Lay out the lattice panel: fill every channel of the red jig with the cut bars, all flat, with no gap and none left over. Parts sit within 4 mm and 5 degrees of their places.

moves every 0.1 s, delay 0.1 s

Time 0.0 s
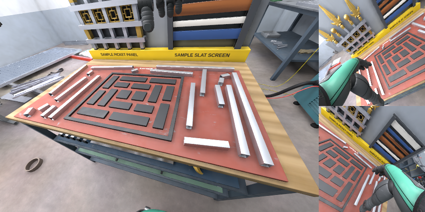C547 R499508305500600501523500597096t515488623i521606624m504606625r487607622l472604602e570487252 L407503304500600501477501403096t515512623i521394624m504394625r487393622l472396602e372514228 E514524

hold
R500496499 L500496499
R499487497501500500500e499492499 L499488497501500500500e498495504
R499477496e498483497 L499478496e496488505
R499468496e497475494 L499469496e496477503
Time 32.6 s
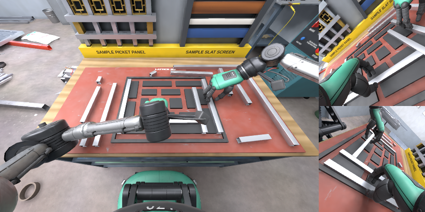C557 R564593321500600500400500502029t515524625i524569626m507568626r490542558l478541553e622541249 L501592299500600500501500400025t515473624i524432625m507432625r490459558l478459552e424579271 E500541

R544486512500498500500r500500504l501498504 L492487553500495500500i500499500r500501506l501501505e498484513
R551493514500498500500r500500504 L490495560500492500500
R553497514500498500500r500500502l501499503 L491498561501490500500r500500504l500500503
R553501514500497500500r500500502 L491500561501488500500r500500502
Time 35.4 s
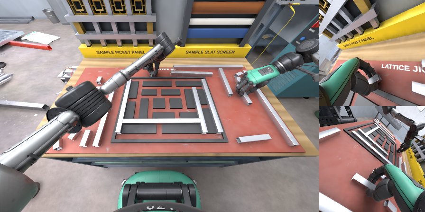C557 R605601332501600500400501496020t515527624i524562625m507562625r490540566l478539560e617544256 L490601371500600500565500424017t515470624i524438625m507438625r490460566l479461559e452560286 E500541

Rt501512497i499494498m500497498r500500497l501500497 Lt501485496i499506498m499506498
Rt501516496i499492498m499496498 Lt501487496r500500497l501500497
Rt501513497m499495498r500500497l501500497 Lm500506498r500500497
R500494500r500500497l501500497 L500495500l501499498
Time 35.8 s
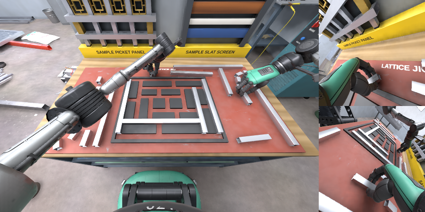C557 R605601332501600500400501496015t515531624i524561625m506562625r490540563l479539557e617544256 L490601371500600500565500424015t515469624i524438625m506438625r490460562l479461556e452560286 E500541

R500487500i498493498 L500488500r500500497l500500498
R494478499r500500497l500500498 L498479496500502500500
R485473498r500500497l500500498 L494473489500505500500r500499497l500500498
R470474497 L488474479500509500500e465507498
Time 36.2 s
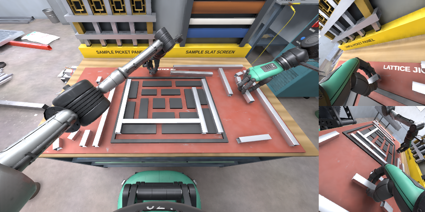C557 R602594332501600500400501496015t514531624i523561625m506562625r490540560l479539554e618542255 L490594370500600500563500422015t515469624i524438625m507438625r490460559l479461554e448559287 E500541

R455481497500501500500r500501497l500501498 L483481468500514499500r500499497l500499498e452514492
R444490496 L479491460500518500500e446519486
R441496496 L478496457500519500500e446520480
R440499495500501501500 L478500456499519500500r500499499l500499499e449517478
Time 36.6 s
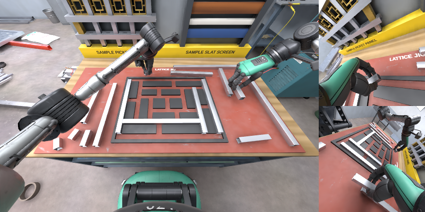C557 R580589331501600500400501497015t514531624i523561625m506562625r490541557l479540552e619541254 L481588353500600501541501409015t515469624i524438625m507438625r490459557l478460552e429566282 E500541

R441500496r499501499l500501499 L478500457499519500500e451512475
R441500496 L478501457499520500500
R441499496e491501514 L478501457499520500500
R441500495500501500500r500502499l500501500e489501516 L479504459499519500500
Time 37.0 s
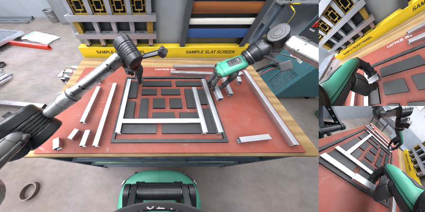C557 R559589330501600500400501498015t514531624i523561625m506562625r490542556l478541551e616542258 L474589338500600501519501402015t515469624i524438625m507438625r490458556l478459551e409570271 E500541

R441500496e487503518 L481507462499517500500
R444503496e485505519 L485510469499514500500
R451507497500501501500 L490513479499509500500
R463509498 L495510490500505500500
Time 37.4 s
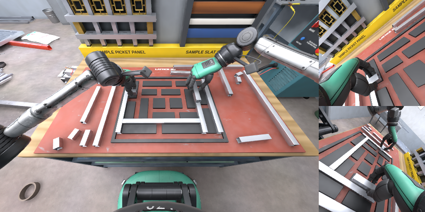C557 R537590328501600500400501499015t514531624i523561625m506562625r490543556l478542551e611544266 L468593326500600501500501400015t515469624i524438625m507438625r490458556l478459551e396569260 E500541

R477512498
R488510499
hold
hold
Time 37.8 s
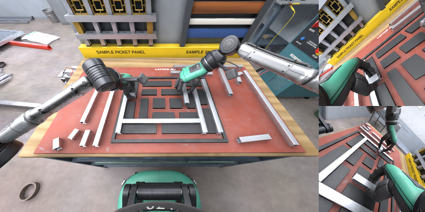C557 R530594328500600500400500499015t514531624i523561625m506562625r490543556l478542551e608546268 L467594325500600501498501400015t515469624i524438625m507438625r490458556l478459551e395569258 E500541

hold
hold
R501505499500501500500 L499502500
R502510499 L499504499
R501513499499501500500 L500507499
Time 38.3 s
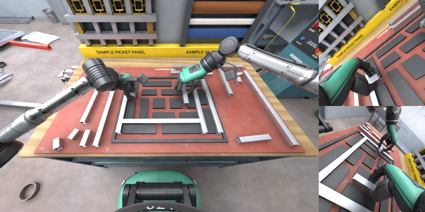C557 R530596328500600500400500500015t514531624i523561625m506562625r490543556l478542551e608546268 L467595325500600501498501400015t515469624i524438625m507438625r490458556l478459551e395570258 E500541

R500511500 L500508500
R500510500 L499508500
R500508500 L498508500
R500505500 L499508499500501500500
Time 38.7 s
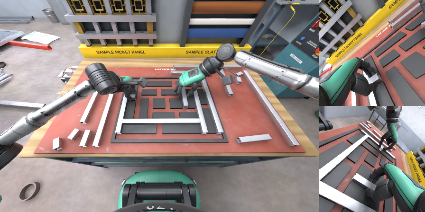C557 R530600328500600499400500501015t514531624i523561625m506562625r490543556l478542551e608548268 L467598325500600501498501400015t515469624i524438625m507438625r490458556l478459551e395570257 E500541

L500509499
L500506500
hold
hold
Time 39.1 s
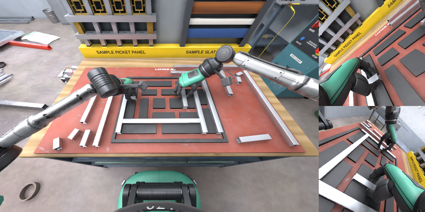C557 R530601328500600499400500501015t514531624i523561625m506562625r490543556l478542551e607548268 L467600325500600501497501400015t515469624i524438625m507438625r490458556l478459551e394571256 E500541

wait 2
Rt500506499i500496499m500498499 Lt501494498i499503499m500504498
R500499500t501500500i500499500m500499500 L500500500t500499500i500501500m500501500
Rt500499500i500501500m500501500 L500499500t500501500i500499500m500499500
R500497500t500499500i500502500m500502500 L500497499t500501500i500498500m500498500
R500492500t500498500i500503500m500503500 L500493499t500502500i500497500m500497500
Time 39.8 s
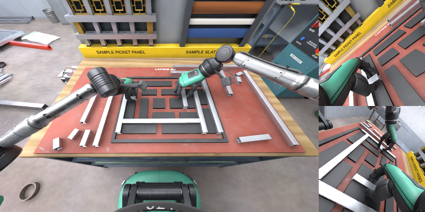C557 R530601328500600499400500501018t515529625i524562626m506563625r490543556l478542551e607548268 L466600325500600501497501400018t515470624i524437625m507437626r490458556l478459551e395571256 E500541

R500485500t500498500i500503500m500503500 L500486500t500503500i500497500m500497500
R500476499t500494500i500507500m500506500r500498504l501498502e503489500 L500475500t500506500i500494500m500493500r500501504l500501501
R500470499l500499503 L500468500l501502505
R500471500501500500500r500498507l501498506 L500471500r500503504
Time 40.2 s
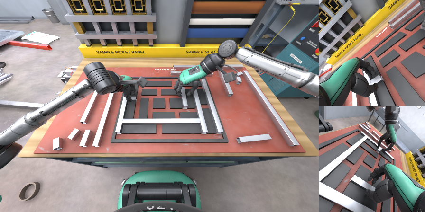C557 R530594328500600499400500501027t514525625i524568626m506568625r490542558l478541552e608545268 L467593325500600501497501400028t515475624i524432625m507432625r490459558l478459552e395569258 E500541

R500479500r500500504l500499504 L500479500r500501505l500501503
R500489500501500500500r500500504 L500489500l500500502
Rr500500502l500500502 Lr500499503l500500502
Rr500500502 Lr500500502
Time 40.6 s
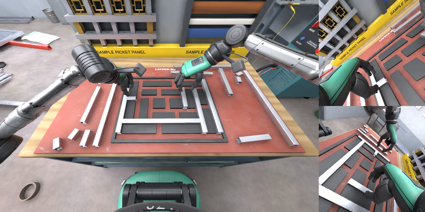C557 R530586328500600501400500501032t514523624i524570626m506570625r490541563l478540557e609543268 L467586325500600501497501400032t515477624i524430625m507429625r490460564l478461557e396568260 E500541

Rr500500502 Lr500500502l500500502
Rl501500501
Rr500499501 B499496500
Rr500499501 Ll501500501 B498487500
R501500499l500500501 B496474500
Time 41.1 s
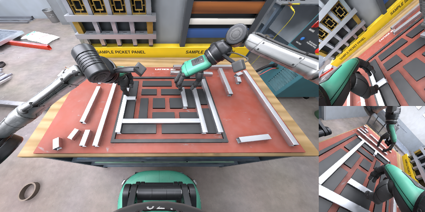C557 R530586328500600501400500501032t514523624i524570626m506570625r490540566l479539559e610543268 L467586325500600501497501400032t515477624i524430625m507429625r490460566l478461559e397568260 E500541

L503499499500500500500 B494461500
B492451501
B492447501
B492449501
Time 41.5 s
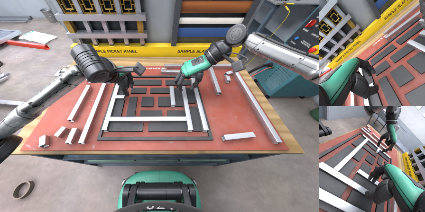C557 R530586328500600501400500501032t514523624i524571626m506570625r490540566l479539560e608543268 L466586325500600501497501400032t515477624i524430625m507429625r490460566l479461559e395568260 E500541

B493455500
B494464500
B497477500
hold
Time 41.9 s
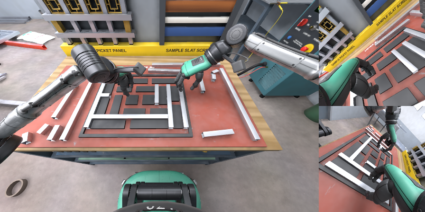C556 R530586328499600501400499501032t514523624i524571626m506570625r490540566l479539560e608543268 L466586325500600501497501400032t515477624i524430625m507429625r490460566l479461559e394568260 E500541

hold
hold
hold
hold
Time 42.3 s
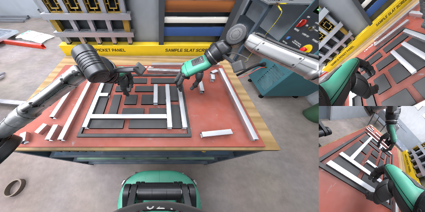C557 R530586328500600501400500501032t514523624i524571626m506570625r490540566l479539560e609543268 L467586325500600501497501400032t515477624i524430625m507429625r490460566l479461559e396568260 E500541

hold
hold
hold
L500499500
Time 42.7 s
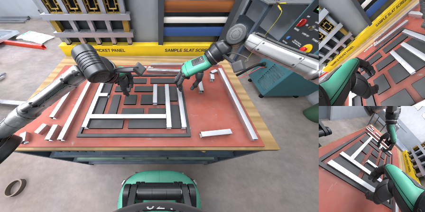C557 R530586328500600501400500501032t514523624i524571626m506570625r490540566l479539560e609543268 L466586325500600501497501400032t515477624i524430625m507429625r490460566l479461559e395568260 E500541

hold
Rt501501500i500499500m500499500 Li500501500m500501500
R505500504500501500500 L504500505t501498500m500502500
R513500510500502500500 L509501512t501500500m500501500
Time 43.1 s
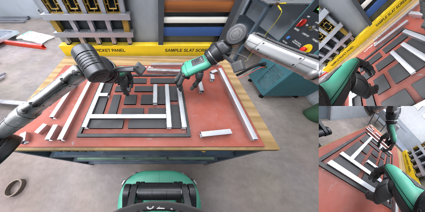C557 R531586328500600501400500501031t515523625i524570626m506569625r490540566l479539560e609543268 L467586325500600501497501400031t515477624i524431625m507430625r490460566l479461559e396568261 E500541

R523501518500503500500t500501500 L517501522t500498500i500501500m500501500
R532501525500504500500 L524501530500501500500t500500501i499500500
R538502529500505500500 L529501537
R541502532500506500500 L531502541
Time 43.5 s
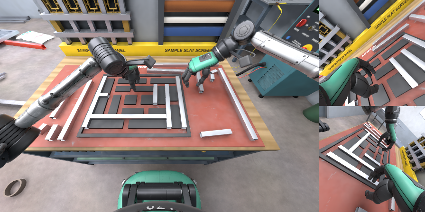C557 R542587337500600501400500506030t515524625i524570626m506569625r490540566l479539560e609543268 L475587337500600500496500400030t515476625i523431625m507431625r490460566l479461559e406569269 E500541

R543503533500506500500 L532502542
R543503534500506499500e493496508 L532502542501501500500t500500499i501500500
R543503534500506499500 L532502542
R542503534501506499500 L532502542501501500500
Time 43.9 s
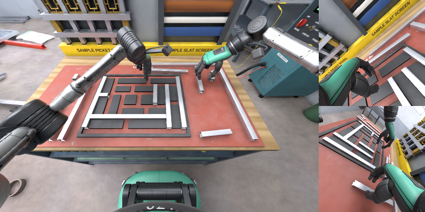C557 R560588350500600500401500515030t515524625i524570626m506569625r490540566l479539560e606542271 L488587354500600500495500400030t515476624i524431625m507431625r490460566l479461559e422567280 E500541

R538508530500505500500 L532503543
R533511526500504500500 L532504543501501500500
R524513519500503499500 L530507538
R514512511501502499500 L525510533
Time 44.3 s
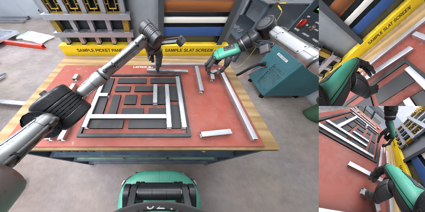C557 R573592361499600500402499521030t515524625i524570626m506569625r490540566l479539560e599543277 L501589370500600500494500400030t515476624i524431625m507431625r490460566l479461559e440560286 E500541

R506508505 L518512523
R502504501 L510512514
R500500500 L504509507
hold
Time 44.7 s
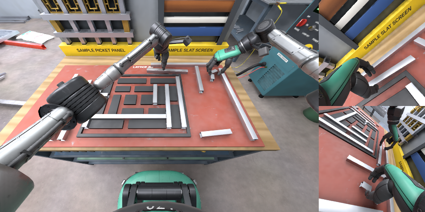C557 R575594362500600500402500521030t515524625i524570626m506569625r490540566l479539560e597544278 L506594377500600500494500400030t515476624i524431625m507431625r490460566l479461559e449557288 E500541

L500501500
hold
hold
R500505500 L500504500500501500500
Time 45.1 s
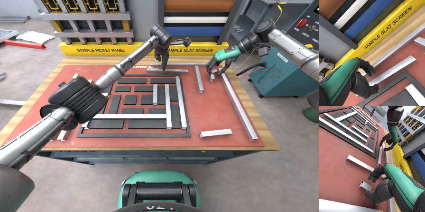C557 R575594362500600500402500522030t515524625i524570626m506569625r490540566l479539560e597544278 L506594377500600501494501400030t515476624i524431625m507431625r490460566l479461559e449557288 E500541

R500510501500501500500 L500509500
R500513500 L500513500
R500512500t500503500i500496500m500498500 L501512500t500498500i500503500m500503500
R500510500t500509500i500494500m500492500 L501509500t500493500i500508500m500509500e499500500
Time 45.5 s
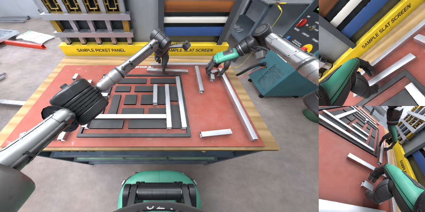C557 R575599362500600500403500522029t515525625i524569626m506569625r490540566l479539560e597546278 L506598377500600500493500400029t515476624i524432625m507432625r490460566l479461559e450559287 E500541

R500506500t500511500i500494500m500490500 L500506500t500491500i500508500m500505500
R500503500t500505500i500493500m500495500 L499503500t500496499i499502499m500502499
Rt500501499i500498499m500500499 Lt501492498i499503499m499504498r500500497l500500498
Rt500506498i499497499m500498499r500500499l500500499 Lt501489497i499505498m499506498
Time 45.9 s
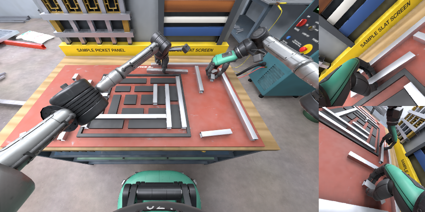C557 R575600363500600501403500522017t515530625i524563626m506563625r490540566l479539560e596546278 L506600377500600501493501400018t515470624i523437625m507437625r490460565l479461559e450559287 E500541

Rt501512496i499496498m500496498r500500497l500500497 Lr500500497l501500497
Rt501514496i499494498m500494498l501500497 Li499506498r500500497
Rr500500497 Lt501489497m500505498l501500498
Rr500500497l501501498 Li499506499r500500497l500500498
Rm500494498r500500497l500500498 Lr500500497l500500498
